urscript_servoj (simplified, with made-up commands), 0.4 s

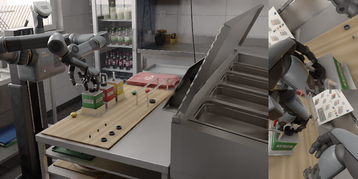R joints 82 100 -68 115 123 -61 -23, 528 -280 233, -2 -2 -100, 58 81 -3, 36, tips 17 21 124, 26 73 125, 6 73 125, -13 40 66. L joints 97 22 -81 103 63 -98 115, 507 -139 156, 0 1 -100, -96 -26 0, 26, tips 16 -17 124, 26 -76 125, 6 -44 75, -13 -40 66. Torso joints 635. Base. Camera 1389 -1451 649, -41 86 -31, 90 43 -2
right: servoj([1.4285, 1.7510, -1.1801, 2.0001, 2.1499, -1.0630, -0.4026])
right: rq_move(159)
right: set_thumb([0.017, 0.021, 0.124])
right: set_index([0.026, 0.073, 0.125])
right: set_middle([0.006, 0.073, 0.125])
right: set_ring([-0.013, 0.040, 0.066])
left: servoj([1.6923, 0.3843, -1.4072, 1.7982, 1.0982, -1.7023, 2.0076])
left: rq_move(185)
left: set_thumb([0.016, -0.017, 0.124])
left: set_index([0.026, -0.076, 0.125])
left: set_middle([0.006, -0.044, 0.075])
left: set_ring([-0.013, -0.040, 0.066])
set_torso([0.635])
set_base([0.000, 0.000, 0.0000])

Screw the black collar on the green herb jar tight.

right: servoj([1.4282, 1.7516, -1.1801, 2.0001, 2.1506, -1.0629, -0.4035])
right: rq_move(158)
right: set_middle([0.006, 0.073, 0.124])
left: servoj([1.6922, 0.3837, -1.4076, 1.7967, 1.0973, -1.6993, 2.0027])
left: rq_move(208)
left: set_thumb([0.017, -0.023, 0.124])
left: set_index([0.025, -0.070, 0.125])
left: set_middle([0.006, -0.044, 0.074])
set_base([0.000, 0.000, -0.0001])
